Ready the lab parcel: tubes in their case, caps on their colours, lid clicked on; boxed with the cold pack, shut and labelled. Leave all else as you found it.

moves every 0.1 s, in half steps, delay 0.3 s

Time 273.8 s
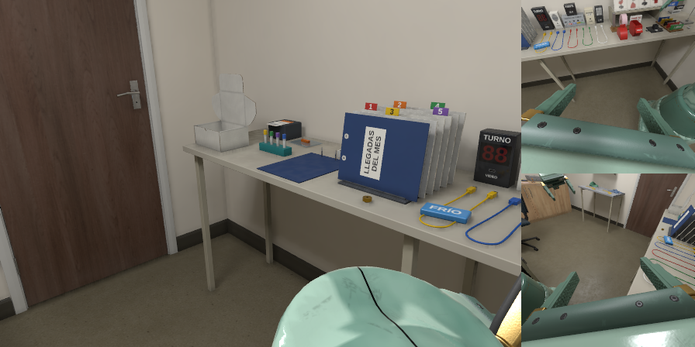C519 R684557309416539537524466591110e730513220 L548561296574553542534524409110e526514206

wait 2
B502501500
B504503500
B506505499
R498500501 B508506499
B510507499
B512509499
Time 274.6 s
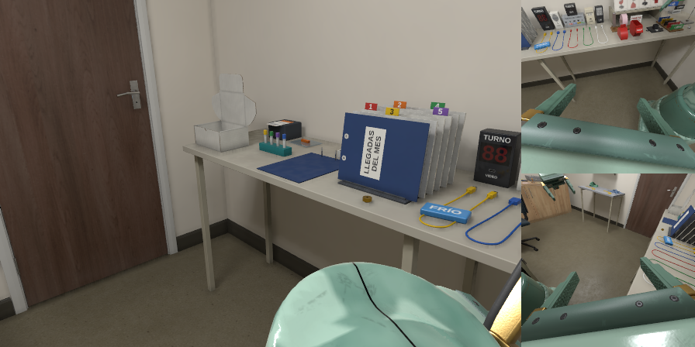C519 R683557310415539537524466591110e730513221 L547561297574553542534524409110e525514207

B513510499
B515511499
B517512499
B519514498
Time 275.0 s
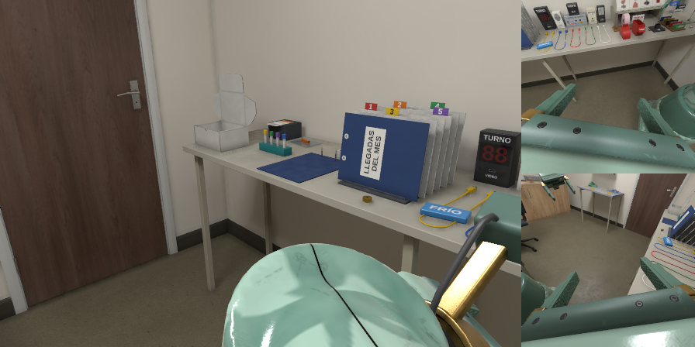C519 R680557314416539537524466591110e726513224 L544561302574553542534524409110e522514211

B520515498
B522517498
B524518498
B525518498
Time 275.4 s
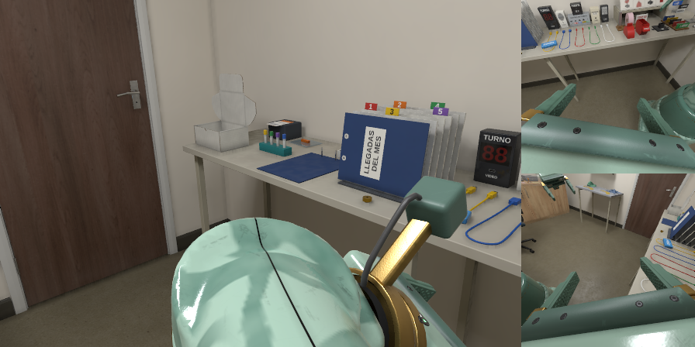C519 R674557320416539537524466591110e720513230 L538561309574553541534524409110e516514217

B527520498
B528521498
B529521498
B530522498
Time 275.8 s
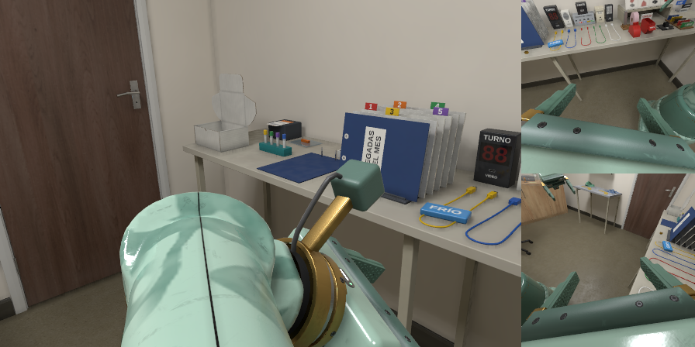C519 R665557329416539538525466591110e712513239 L529561318574553541533524409110e507514227

B532524497
B533525497
B534525497
B535526497
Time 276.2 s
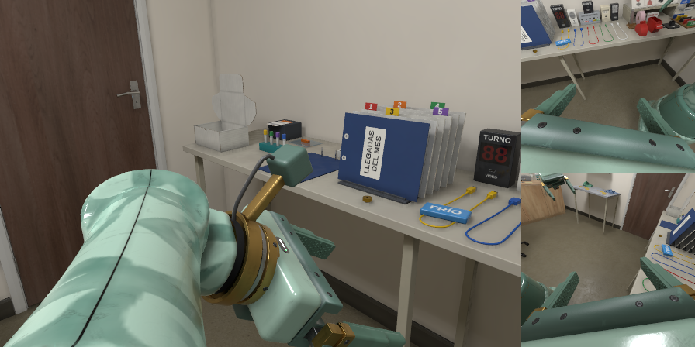C519 R655557340416539538526466591110e701513249 L519561330575553540533524409110e496514239

B536526497
B536526497
B537527497
B537528497
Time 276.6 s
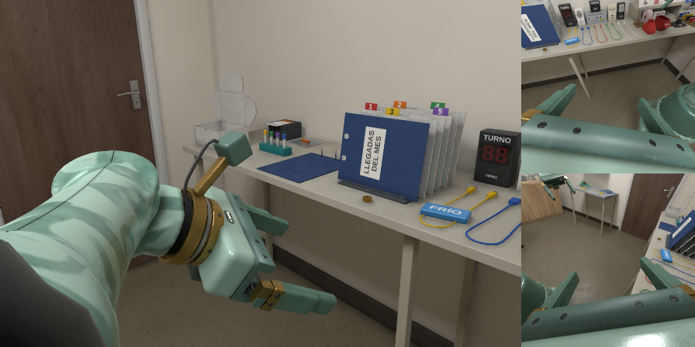C519 R643557353417539539526466590110e689513262 L507561345575553540532524408110e484514253

B538528497
B538528497
B538528497
B538528497
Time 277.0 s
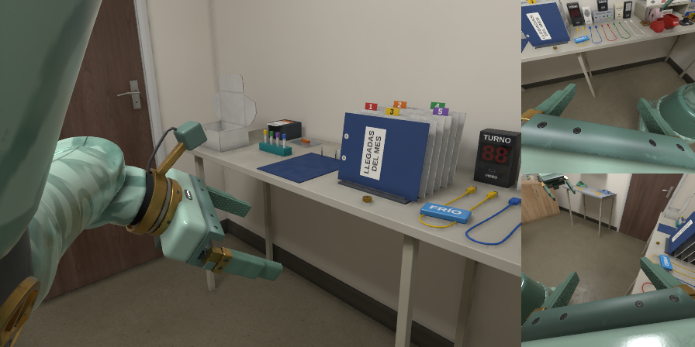C519 R631557368417539540527466590110e676513275 L495561360575553539531524408110e471514269

B538528497
B539529497
B539529497
B538528497
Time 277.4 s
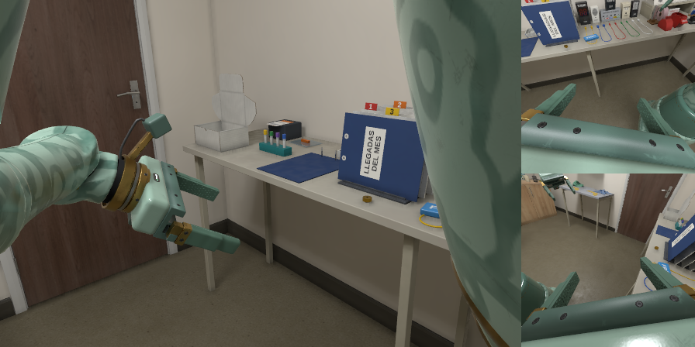C519 R619557382417539541528466590110e663513290 L482561376576553538530524408110e458514285

B536527497
B537527496
B536527496
B535526497
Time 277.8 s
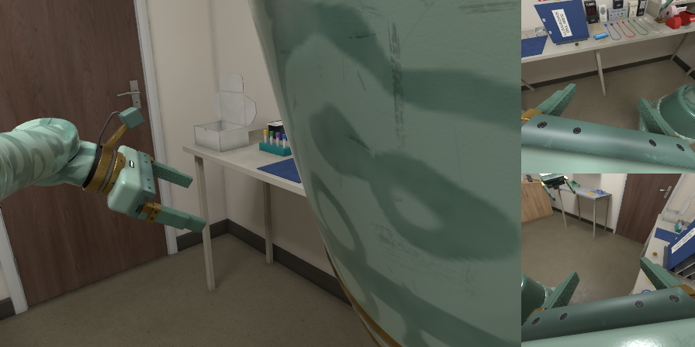C519 R606557397418539541529466590110e649513304 L469561393576553538529524407110e444514301

B535526498
B534525498
B533524497
B532523497
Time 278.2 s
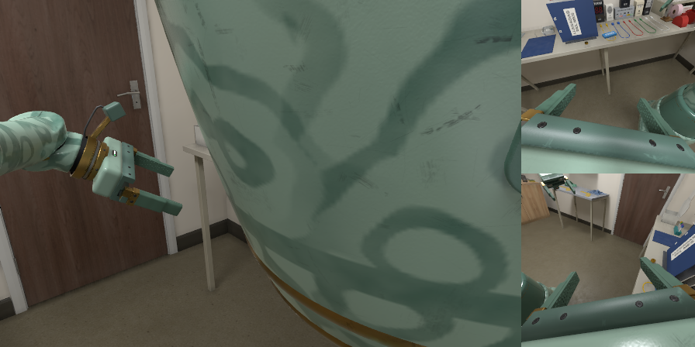C519 R594557411418539542530466589110e636513318 L458561408577553537528524407110e432514317

B531523497
B529522498
B527520498
B526519498
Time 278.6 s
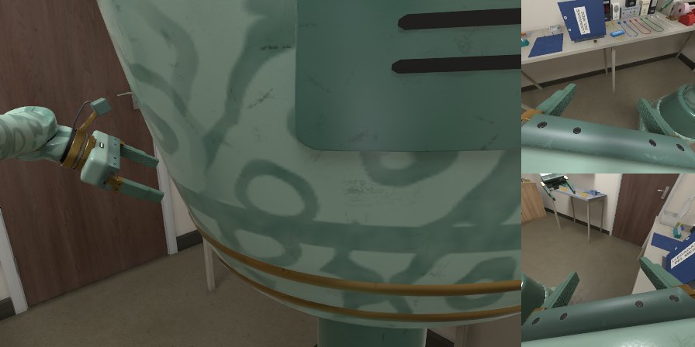C519 R584557424418539543530466589110e625513331 L448561422577553536528524407110e420514332

B526519498
B524518498
B522516498
B521515498
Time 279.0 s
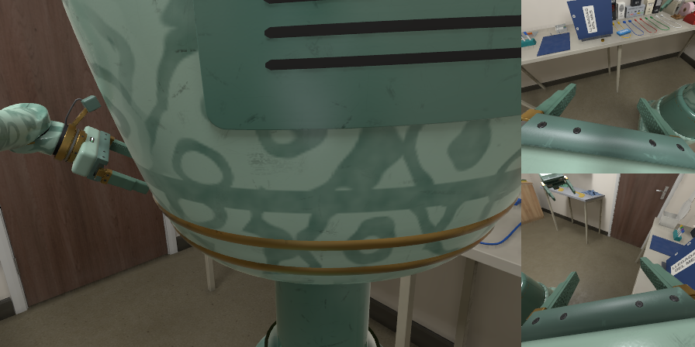C519 R575557435419539543531466589110e616513342 L439561433577553536527524407110e411514344

B519514498
B517513499
B515511499
B514510499
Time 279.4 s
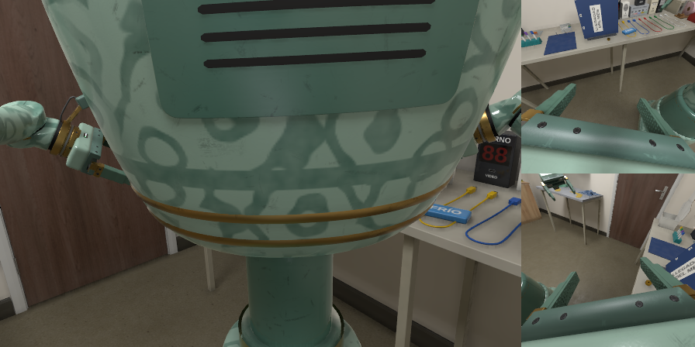C519 R568557444419539544531466589110e608513351 L432561443577553535526524407110e403514354

B512509499
B510507499
B508506499
B505504499
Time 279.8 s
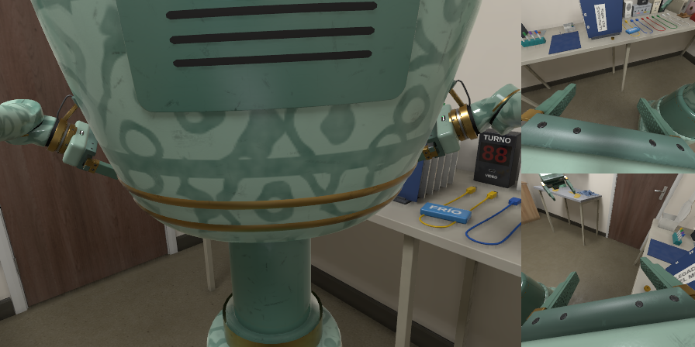C519 R564557450419539544532466589110e603513357 L427561449577553535526524406110e398514361

B504503500
hold
B501501500
B502502500
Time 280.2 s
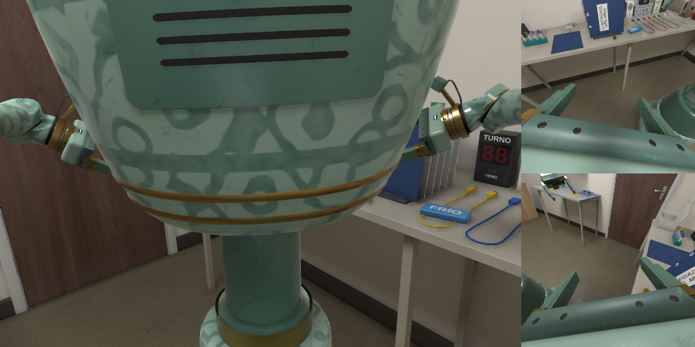C519 R562557453419539544532466588110e600513360 L425561453578553535526524406110e395514364

B504503500
B505504499
B507505499
B510507499
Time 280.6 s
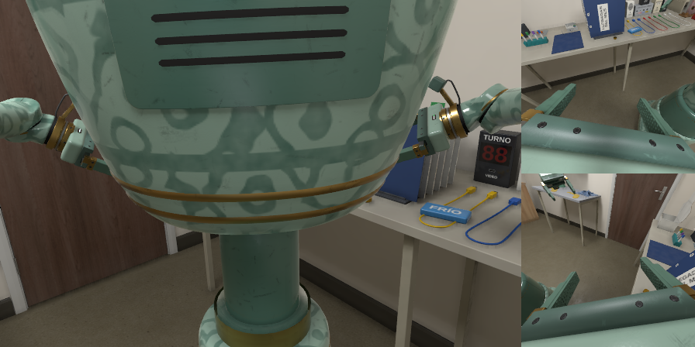C519 R561557453419539544532466588110e599513361 L425561453577553535526524406110e394514365

B512508499
B513509499
B514510499
B516512499
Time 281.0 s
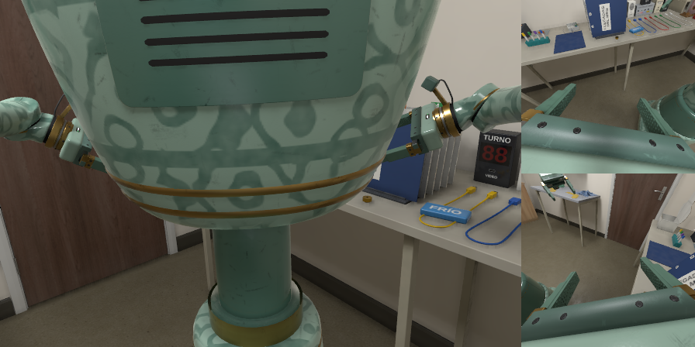C519 R559557456419539544532466588110e597513363 L422561457577553535526524406110e392514368

B518513499
B520514498
B521515498
B523517498
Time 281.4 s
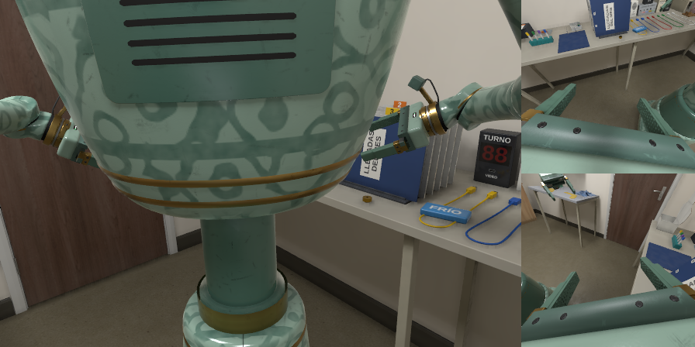C519 R554557463419539545533466588110e592513369 L418561463578553534525524406110e388514375

B525518498
B526518498
B527519498
B528520498
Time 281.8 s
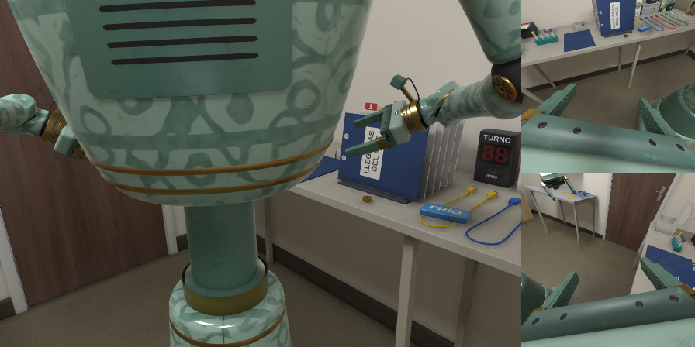C519 R548557472420539545533466588110e586513377 L411561473578553534525524406110e381514384

B529521498
B531522497
B533524497
B533524497
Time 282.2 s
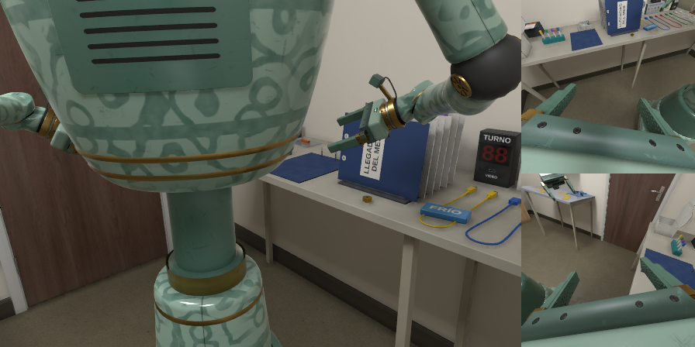C519 R540557483420539546534466588110e577513388 L403561485578553534524524406110e372514396

B534524498
B534524497
B535525497
B536526497
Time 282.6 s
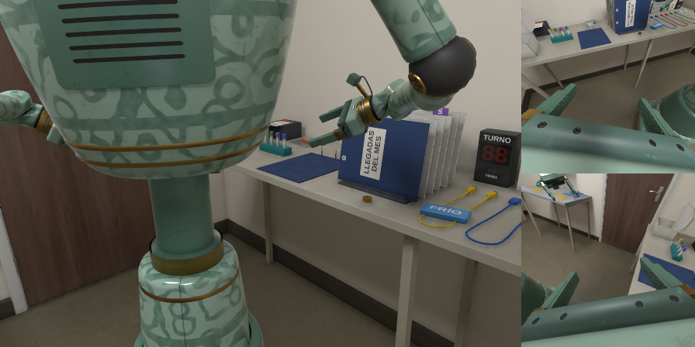C519 R530557496420539546534466588110e567513401 L393561500578553533523524406110e362514411

B537527497
B538527497
B538527497
B538527497
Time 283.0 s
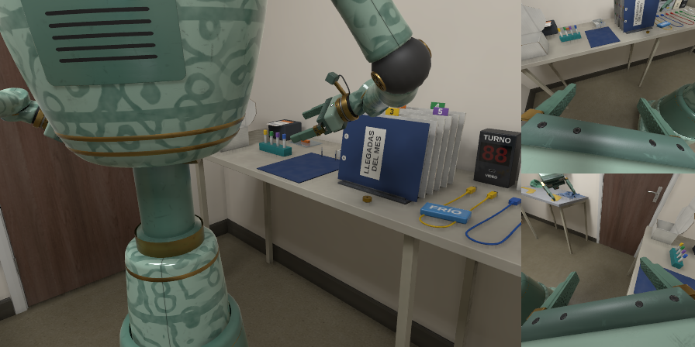C519 R520557511421539547535466587110e556513415 L383561515579553532523524406110e352514426

B538527497
B538527497
B538527497
B538527497
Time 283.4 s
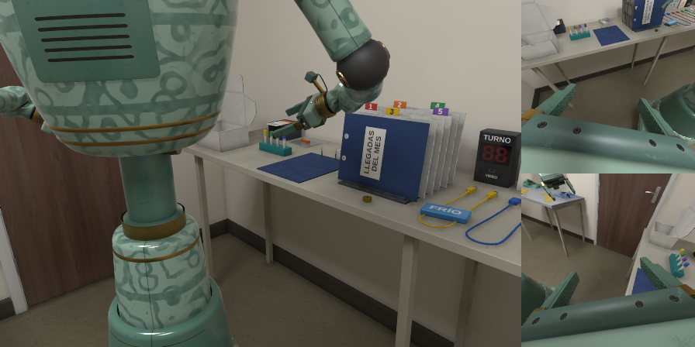C519 R509557526421539548536466587110e544513430 L373561532579553531522524405110e340514444

B538527497
B538527497
B537527497
B536526497
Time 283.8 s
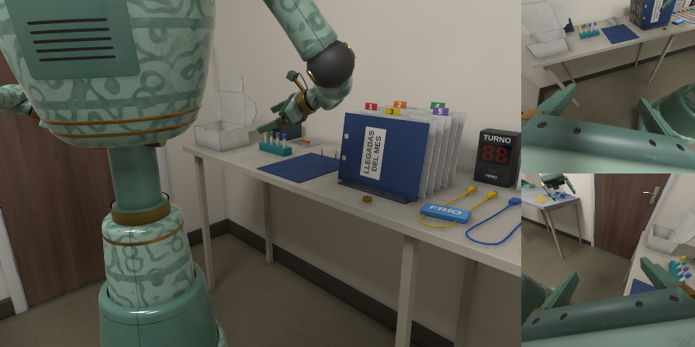C519 R498557542422539548537466587110e533513446 L362561549579553531521524405110e329514461

B537526497
B536525497
B535525497
B534524497
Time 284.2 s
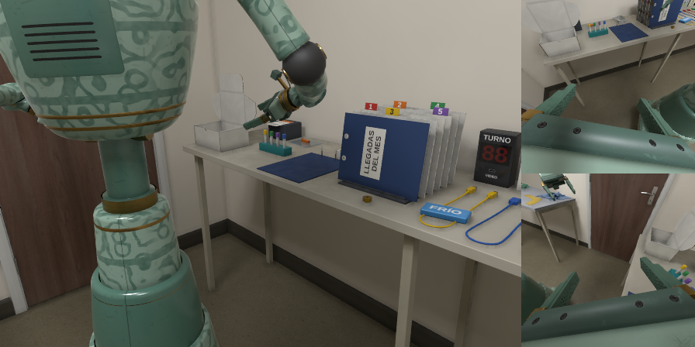C519 R488557558422539549537466586110e522513461 L352561566579553530520524405110e317514478

B533524497
B533524497
B531522498
B530521498
